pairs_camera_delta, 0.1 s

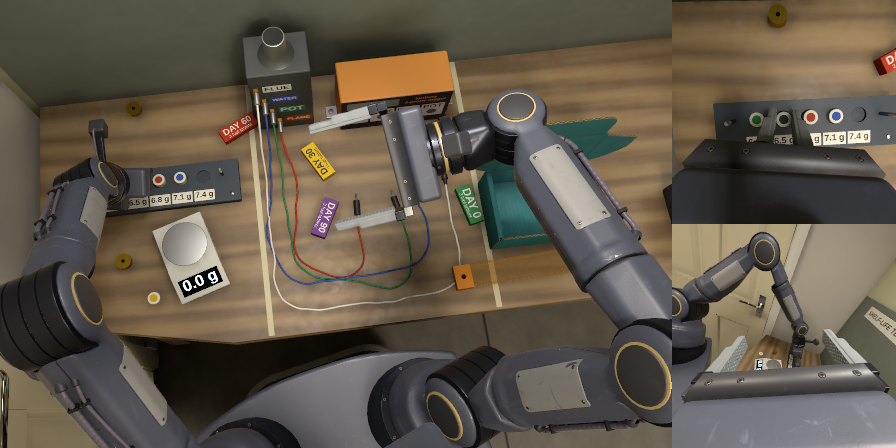R -4 -57 779, -96 25 10, -26 -95 -17, 110. L -362 -80 1156, 0 -12 99, 100 0 0, 21. Base. Camera 1965, 0 -27 -96

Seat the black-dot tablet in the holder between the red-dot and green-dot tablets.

R: position x=+0 y=+0 z=+0 | L: position x=+0 y=+1 z=+6 grip=-3 | base forward=+0 left=+0 turn_left=+0.0
